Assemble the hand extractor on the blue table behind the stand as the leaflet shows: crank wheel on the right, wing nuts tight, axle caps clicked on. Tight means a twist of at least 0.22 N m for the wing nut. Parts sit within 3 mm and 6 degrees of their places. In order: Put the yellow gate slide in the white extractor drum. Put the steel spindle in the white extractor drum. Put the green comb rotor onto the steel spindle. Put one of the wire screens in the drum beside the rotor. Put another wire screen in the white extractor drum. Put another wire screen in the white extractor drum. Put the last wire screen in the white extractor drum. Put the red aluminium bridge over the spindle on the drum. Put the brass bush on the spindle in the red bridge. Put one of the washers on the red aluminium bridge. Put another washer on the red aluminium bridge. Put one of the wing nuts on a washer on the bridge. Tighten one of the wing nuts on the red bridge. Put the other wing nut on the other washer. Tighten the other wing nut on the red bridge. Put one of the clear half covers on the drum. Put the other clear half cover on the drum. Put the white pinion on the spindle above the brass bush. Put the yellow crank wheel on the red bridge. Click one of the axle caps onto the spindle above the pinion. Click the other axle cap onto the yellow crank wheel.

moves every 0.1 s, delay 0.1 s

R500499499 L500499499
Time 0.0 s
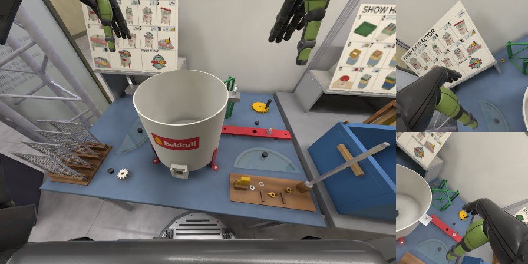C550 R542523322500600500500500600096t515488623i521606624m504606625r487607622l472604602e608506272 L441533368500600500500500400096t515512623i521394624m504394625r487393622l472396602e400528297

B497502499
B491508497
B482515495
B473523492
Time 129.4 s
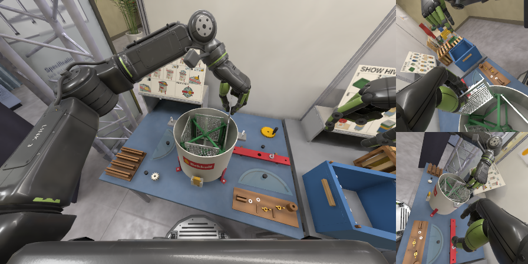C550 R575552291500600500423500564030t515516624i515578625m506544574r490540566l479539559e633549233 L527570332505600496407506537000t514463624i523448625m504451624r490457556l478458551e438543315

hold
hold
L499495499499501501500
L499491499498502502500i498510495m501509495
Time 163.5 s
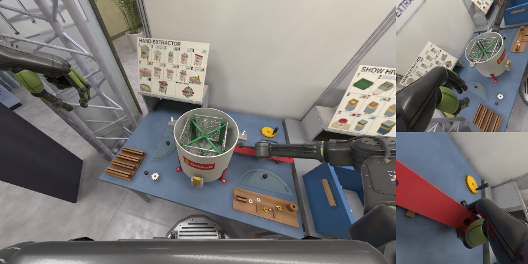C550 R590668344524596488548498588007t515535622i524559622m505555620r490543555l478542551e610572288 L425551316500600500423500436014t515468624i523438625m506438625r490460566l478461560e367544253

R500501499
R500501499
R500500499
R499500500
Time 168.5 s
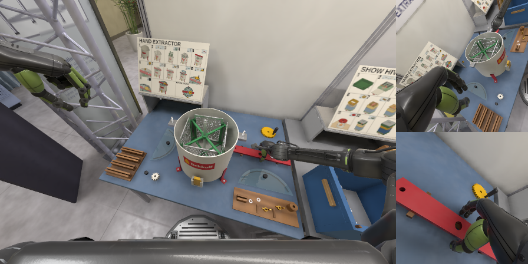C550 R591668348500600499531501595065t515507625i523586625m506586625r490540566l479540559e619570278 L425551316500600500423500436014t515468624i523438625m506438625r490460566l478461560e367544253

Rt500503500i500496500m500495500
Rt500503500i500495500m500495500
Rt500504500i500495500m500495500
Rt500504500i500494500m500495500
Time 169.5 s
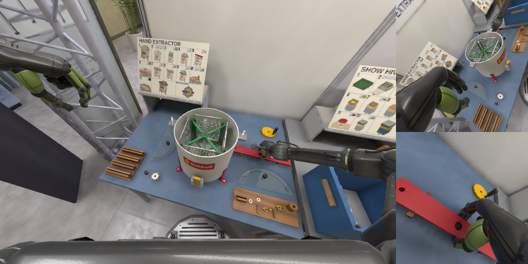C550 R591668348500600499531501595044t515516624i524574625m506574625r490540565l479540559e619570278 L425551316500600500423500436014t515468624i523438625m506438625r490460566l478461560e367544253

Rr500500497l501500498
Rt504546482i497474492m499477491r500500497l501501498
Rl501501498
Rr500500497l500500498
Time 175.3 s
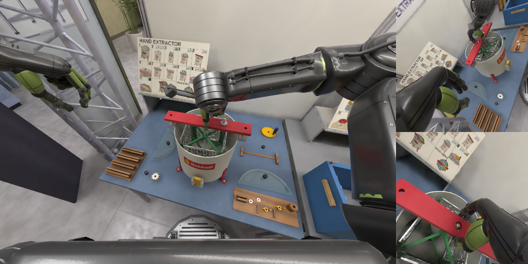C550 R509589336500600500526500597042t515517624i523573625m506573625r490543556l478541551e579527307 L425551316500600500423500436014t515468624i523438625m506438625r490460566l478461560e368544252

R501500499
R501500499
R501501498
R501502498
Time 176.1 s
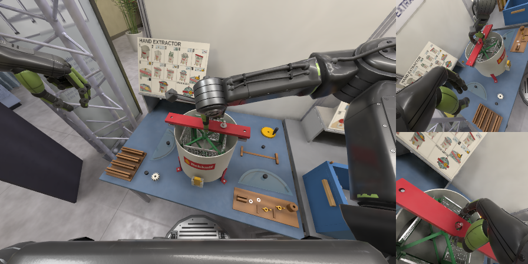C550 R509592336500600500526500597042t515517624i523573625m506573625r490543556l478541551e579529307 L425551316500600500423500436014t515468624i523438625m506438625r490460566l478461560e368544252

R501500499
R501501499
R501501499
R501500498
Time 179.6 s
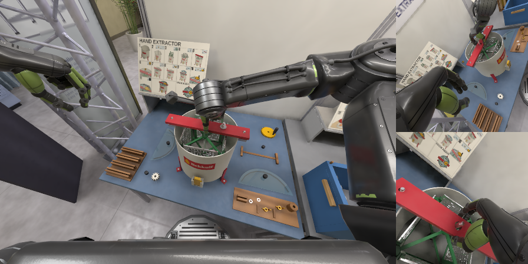C550 R509593336501600499526500596042t516517624i524573626m507573625r490543556l478541551e578529308 L425551316500600500423500436014t515468624i523438625m506438625r490460566l478461560e368544253

hold
hold
hold
R501498499
R501499499
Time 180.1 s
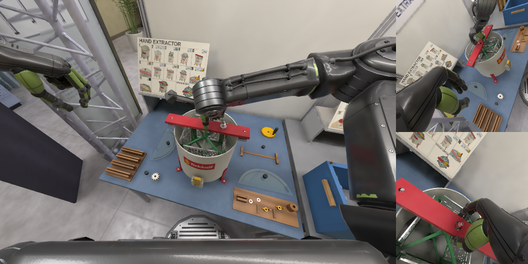C550 R509592336501600499526500596042t516517624i524573626m507573625r490543556l478541551e578529308 L425551316500600500423500436014t515468624i523438625m506438625r490460566l478461560e368544252

R502500500
R502500500500500499500
R501501498
R501501497500500500500
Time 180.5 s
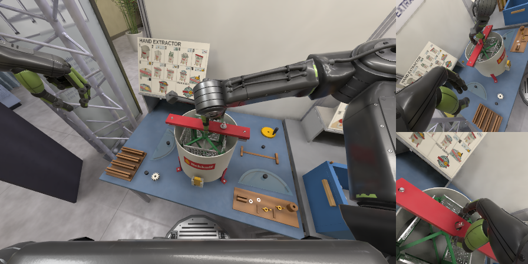C550 R510593336502600499526500596042t516517624i524573626m507573625r490543556l478541551e578529308 L425551316500600500423500436014t515468624i523438625m506438625r490460566l478461560e368544252

R501501498t506546482m498477492
R501501499
R501502499
R501502499
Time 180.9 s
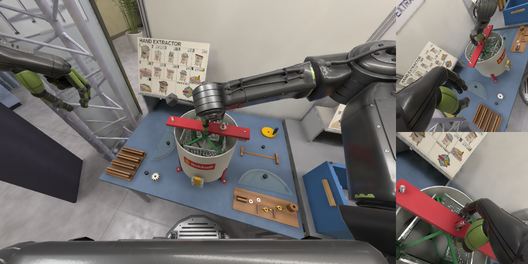C550 R510595336502600500526500597042t516517624i524573626m505573625r490543556l478541551e578530308 L425551316500600500423500436014t515468624i523438625m506438625r490460566l478461560e368544253

R501497499
hold
hold
hold
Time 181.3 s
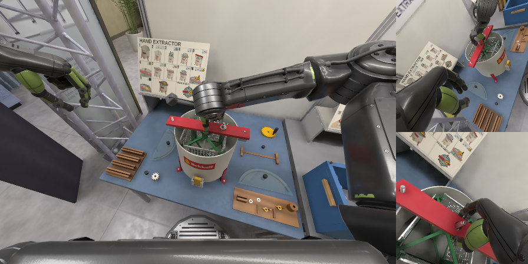C550 R510595336502600499526500597042t516517624i524573626m505573625r490543556l478541551e578530308 L425551316500600500423500436014t515468624i523438625m506438625r490460566l478461560e368544253

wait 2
R502498499
hold
R501499499
hold
R500499499
R501499498500500500500
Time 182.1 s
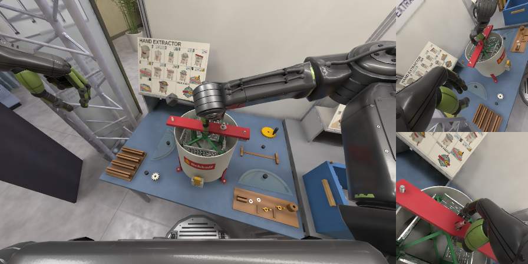C550 R510595336502600499526500597042t516517624i524573626m505573625r490543556l478541551e578530308 L425551316500600500423500436014t515468624i523438625m506438625r490460566l478461560e368544253

hold
R502499498
R502499499500502500500
hold
R501499500
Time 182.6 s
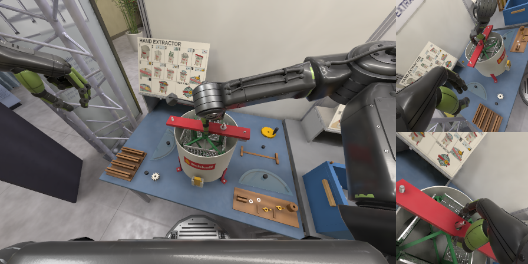C550 R510595336502600499527500596042t516517624i524573626m505573625r490543556l478541551e578530308 L425551316500600500423500436014t515468624i523438625m506438625r490460566l478461560e368544253

R500499499500500501500
R501499498501499501500
hold
R502498498500501500500
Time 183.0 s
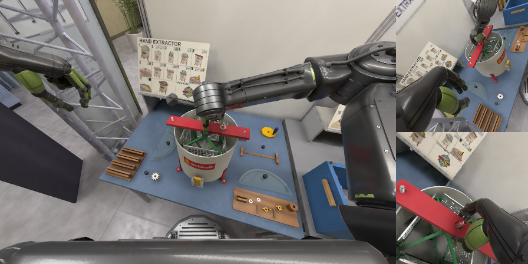C550 R510595336501600500526500597042t516517624i524573626m505573625r490543556l478541551e578531308 L425551316500600500423500436014t515468624i523438625m506438625r490460566l478461560e368544253

R502498499
hold
Rt505546482
R501499499
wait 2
R501496499500500500500
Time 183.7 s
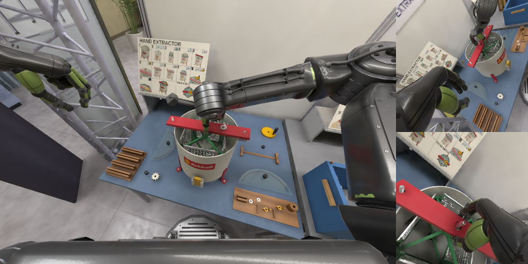C550 R510595336502600499526500596042t516517624i524573626m505573625r490543556l478541551e578531308 L425551316500600500423500436014t515468624i523438625m506438625r490460566l478461560e368544253

R501493499
R501493499
hold
hold
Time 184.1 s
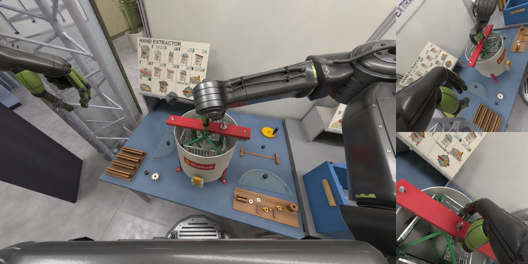C550 R510593336502600499526500596042t516517624i524573626m505573626r490543556l478541551e578530308 L425551316500600500423500436014t515468624i523438625m506438625r490460566l478461560e368544252

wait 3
R500498499501500501500
R500498498501500502500
R501499498501500502500
hold
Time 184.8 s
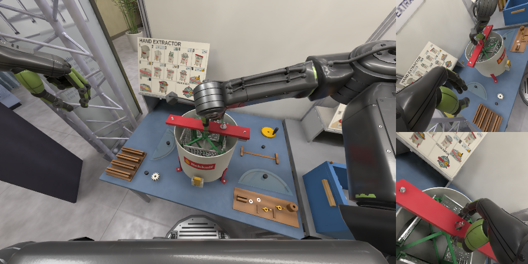C550 R510594336500600500526500597042t516517624i524573626m505573626r490543556l478541551e579531308 L425551316500600500423500436014t515468624i523438625m506438625r490460566l478461560e368544252

R501499499
R501500499
R501501499t504545482i497474491m501478491
R501502499
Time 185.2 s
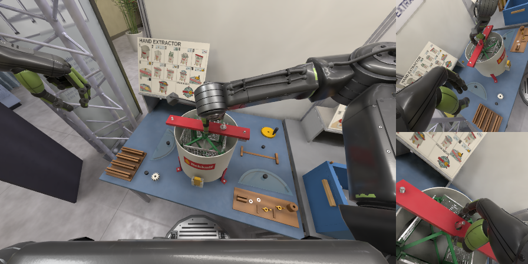C550 R510594336500600501526500597042t516517624i524573626m505573626r490543556l478541551e579531308 L425551316500600500423500436014t515468624i523438625m506438625r490460566l478461560e368544252

R501502499
R501501499
hold
hold
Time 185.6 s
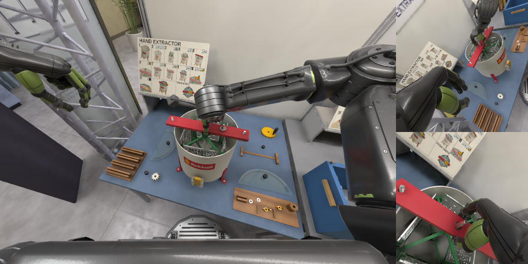C550 R510596336500600501526500597042t516517624i524573625m507573625r490543556l478541551e579532308 L425551316500600500423500436014t515468624i523438625m506438625r490460566l478461560e368544252

R501498499
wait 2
R501499499t502525494i498487497m499488496
Rt499500500i500499500m500499500
Rt500498500i500502500m500502500
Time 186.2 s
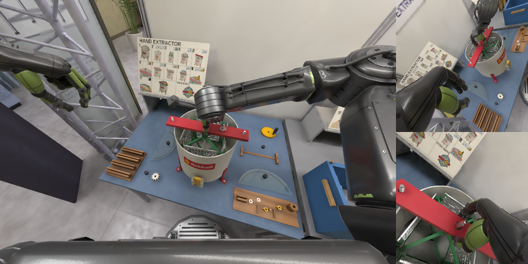C550 R510596336500600501526500597043t516515624i524573626m507574626r490543556l478541551e579532308 L425551316500600500423500436014t515468624i523438625m506438625r490460566l478461560e368544253

Rt500497500i500504500m500504500
Rt500492500i500510500m500510500r500499502l500499501
Rt500490500i500512500m500512500r500500504l500499504
Rt500495500i500507500m500507500r500499504l500499503
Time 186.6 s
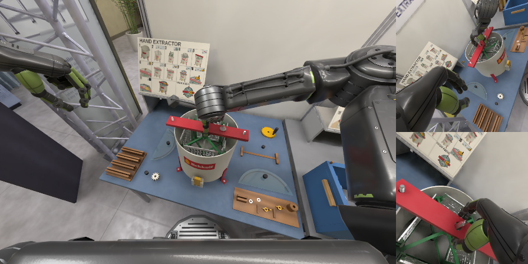C550 R510596336500600501526500597061t515507624i524583626m507583626r490542558l478541553e579532308 L425551316500600500423500436014t515468624i523438625m506438625r490460566l478461560e368544253

Rt499500500r500497504l501499505
Rt500502500r500498504l501499504
Rt500502500r500499505l501499504
R501493498r500501503
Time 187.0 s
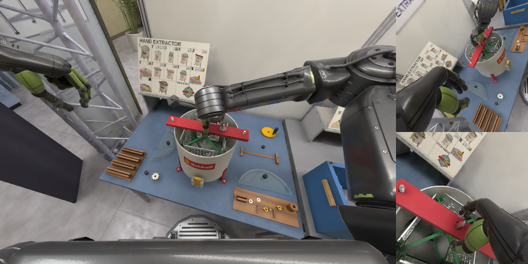C550 R510596336500600501526500597064t515507624i524586626m507586626r490540563l479539558e579532308 L425551316500600500423500436014t515468624i523438625m506438625r490460566l478461560e368544253

R501481499r500500502
R501469499
R501462499e502481493
R501464499e501479492
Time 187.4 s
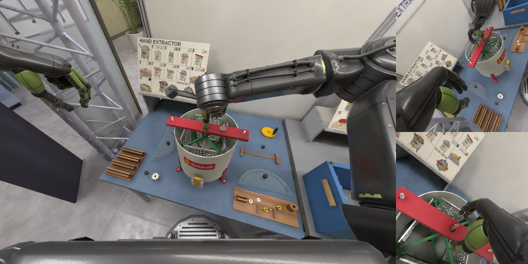C550 R510584336500600501526499597063t515508624i524586626m507586626r490540566l479539559e580526306 L425551316500600500423500436014t515468624i523438625m506438625r490460566l478461560e368544253

R501471499
R501481499
hold
R501498499
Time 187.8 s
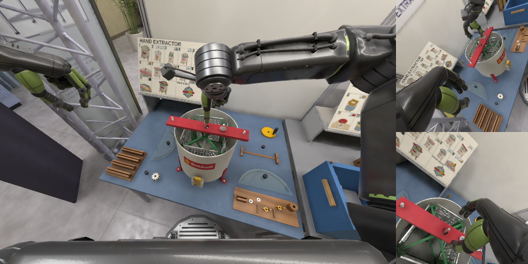C550 R510576336500600501526499597063t515508624i524586626m507586626r490540566l479539559e580522304 L425551316500600500423500436014t515468624i523438625m506438625r490460566l478461560e368544253

R501499499
hold
B501499503
B504498513
B509496528
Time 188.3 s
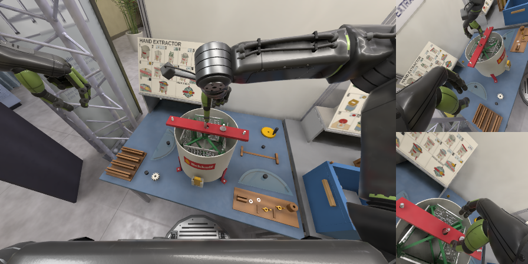C550 R510576336500600501526499597063t515508624i524586626m507586626r490540566l479539559e580522304 L425551316500600500423500436014t515468624i523438625m506438625r490460566l478461560e368544253

B513494542
B517492553
B520491561
B522491568
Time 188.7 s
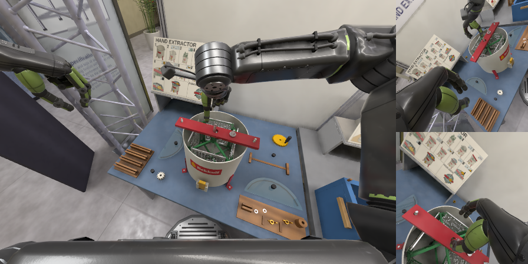C550 R510576336500600501526499597063t515508624i524586626m507586626r490540566l479539559e579522308 L425551316500600500423500436014t515468624i523438625m506438625r490460566l478461560e368544251

B523491571
B523490571
B522490568
B520492563
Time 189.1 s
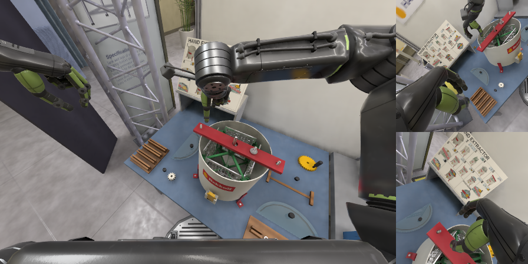C550 R510576336500600501526500597063t515508624i524586626m507586626r490540566l479539559e579522307 L425551316500600500423500436014t515468624i523438625m506438625r490460566l478461560e368544250

B517493553
B513494542
B509496529
B505498515
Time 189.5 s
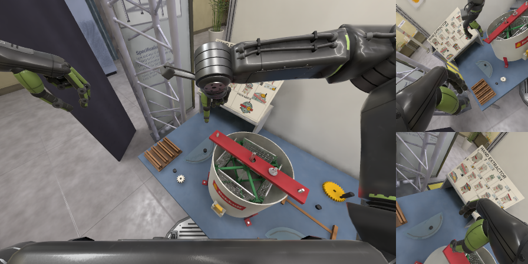C550 R509576336500600500526500597063t515508624i524586626m507586626r490540566l479539559e579521305 L425551316500600500423500436014t515468624i523438625m506438625r490460566l478461560e368544251

hold
hold
hold
hold
